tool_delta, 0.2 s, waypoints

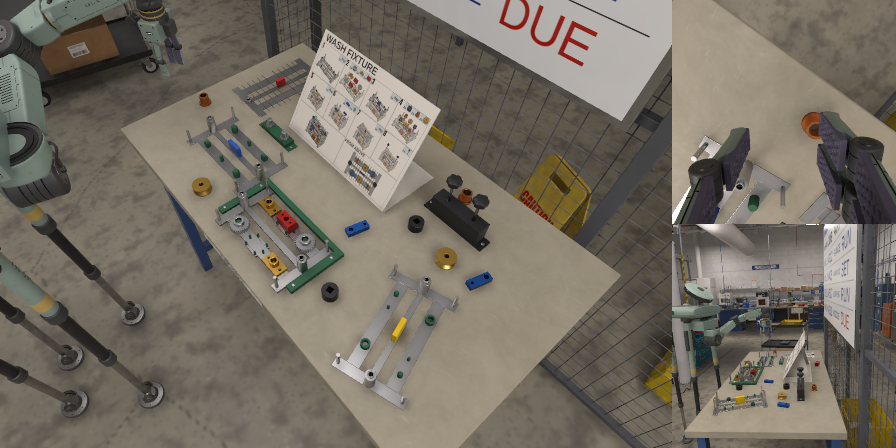R -473 791 1129, 0 100 0, 27 0 96, 52. Base. Camera 958, 0 81 58, 100 0 0

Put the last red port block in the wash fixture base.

R500501501500500500500 B501537478
